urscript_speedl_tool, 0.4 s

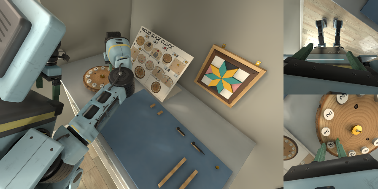R -105 559 706, 0 100 0, -95 0 -32, 33. L -329 448 392, -17 93 -34, 80 -8 -59, 110. Base. Camera 624, 9 73 68, 99 -12 0

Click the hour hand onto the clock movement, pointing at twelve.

speedl(in_tool([0.127, -0.065, -0.063, 0.00, 0.00, -0.16]), a=5) # right
rq_move(189) # right
speedl(in_tool([0.000, 0.000, 0.000, 0.00, 0.00, 0.00]), a=5) # left
rq_move(0) # left
set_base([0.000, 0.000, 0.000])
